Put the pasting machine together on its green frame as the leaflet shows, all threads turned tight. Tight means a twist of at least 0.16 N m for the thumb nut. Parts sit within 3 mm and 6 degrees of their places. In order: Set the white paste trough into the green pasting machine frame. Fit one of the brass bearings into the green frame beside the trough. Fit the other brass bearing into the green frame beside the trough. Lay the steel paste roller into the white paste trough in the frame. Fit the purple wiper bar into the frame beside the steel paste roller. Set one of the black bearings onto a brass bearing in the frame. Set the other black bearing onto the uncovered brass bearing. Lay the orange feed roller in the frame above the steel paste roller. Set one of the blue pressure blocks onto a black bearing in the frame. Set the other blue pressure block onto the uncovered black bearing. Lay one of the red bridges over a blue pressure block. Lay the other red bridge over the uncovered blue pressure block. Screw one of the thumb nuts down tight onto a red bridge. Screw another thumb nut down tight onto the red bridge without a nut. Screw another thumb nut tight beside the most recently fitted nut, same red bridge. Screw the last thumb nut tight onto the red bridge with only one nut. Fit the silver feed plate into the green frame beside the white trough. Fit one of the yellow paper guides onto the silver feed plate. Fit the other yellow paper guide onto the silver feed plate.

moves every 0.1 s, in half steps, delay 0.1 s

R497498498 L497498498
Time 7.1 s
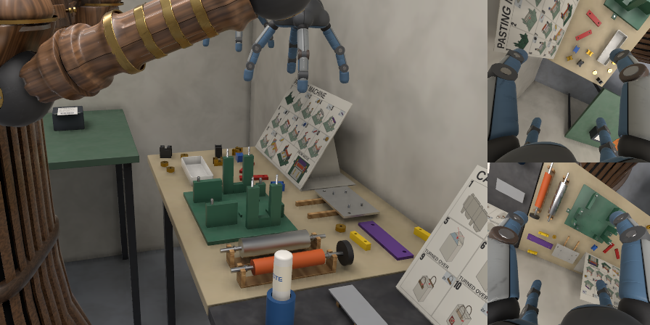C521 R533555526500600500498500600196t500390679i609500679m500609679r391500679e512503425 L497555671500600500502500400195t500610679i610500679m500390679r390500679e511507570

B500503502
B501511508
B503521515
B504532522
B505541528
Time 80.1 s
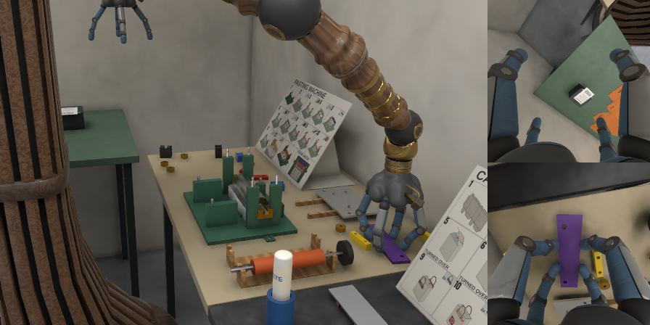C521 R592650509500600500418500558061t500461680i541501680m501542680r461499680e521515468 L383559732500600500531500405195t500610679i610500679m500390679r390500679e475470691

Ri492498497m499494498r506502498
Rr505502498
hold
R497502497500506500500
R496502493500512500500
R492500488500518500500
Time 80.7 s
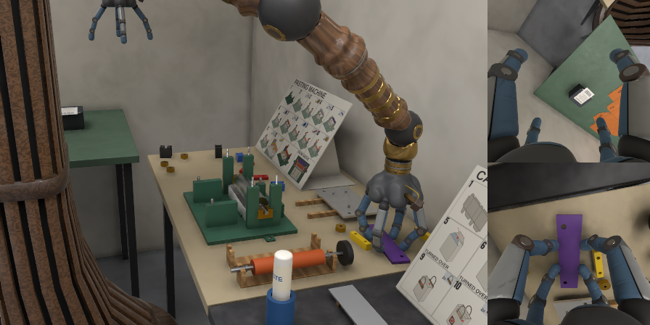C521 R592651509500600500420500559061t500461678i541501678m501541678r461499678e521516468 L383559732500600500531500405195t500610679i610500679m500390679r390500679e475470691

R492500485500522500500i493497498m497494498r504502499
R494502484500522500500
R492502485500522500500e497500500
R491500484500524500500e500498500
R492502485500524500500
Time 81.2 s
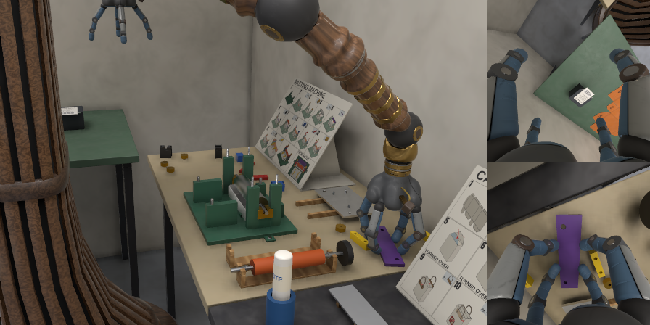C521 R591651506500600500432500573061t500461678i541501678m501541678r461499678e520515465 L383559732500600500531500405195t500610679i610500679m500390679r390500679e475470691

R492502488500520500500
R494502490500514500500i494496498r505503498
R496502493500508500500
hold
R496502498
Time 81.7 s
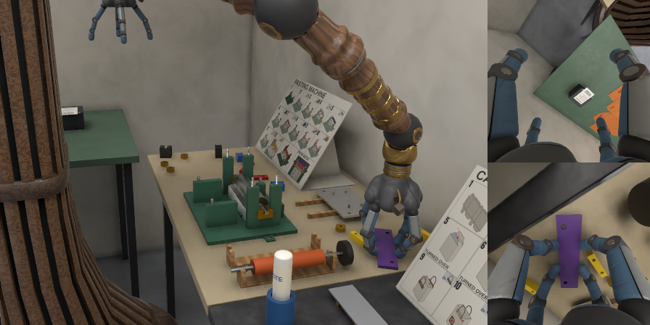C521 R590651503500600500444500583061t500461678i541501678m501541678r461500678e519515463 L383559732500600500531500405195t500610679i610500679m500390679r390500679e475470691

hold
R499498498
hold
R497500500i494495498m497495498r504504499
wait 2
R497500500t500502499i497498499m498498499r502501499
Rt500499500i500501500m500501500r500499500
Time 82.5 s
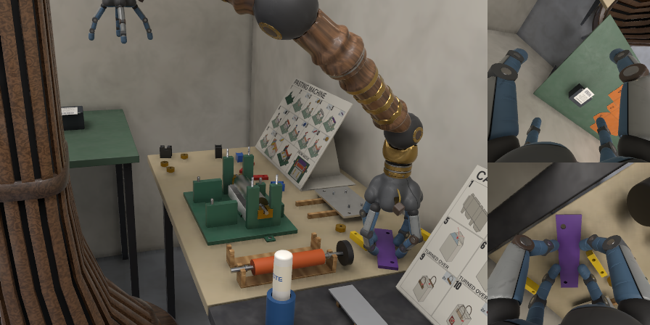C521 R590650503500600500445500583060t500461678i540500678m501540677r462500678e519515463 L383559732500600500531500405195t500610679i610500679m500390679r390500679e475470691

Ri501500500r499500500
Rt500498500i502500500m500502500r498501500
Rt500498500i502499500m500503500r497501500
Rt500497500i503499500m500504500r496501500
Rt500492500i507499500m499508501r492501500
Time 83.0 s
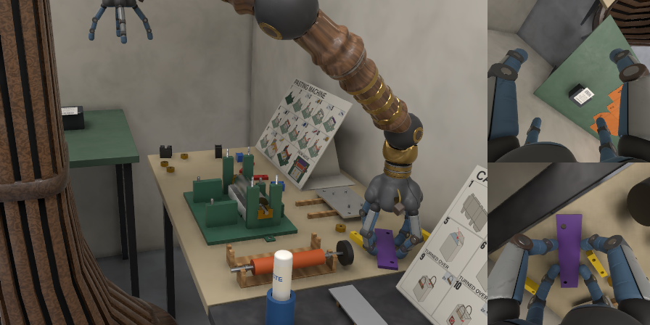C521 R590651503500600500445500583064t500459678i542501678m501542677r460499678e519515463 L383559732500600500531500405195t500610679i610500679m500390679r390500679e475470691

Rt500492500i508499500
Rt500495500i504500500m499503501r495500501
hold
Rt500501501
Rt500501500
R497496500r499500500
R497490500
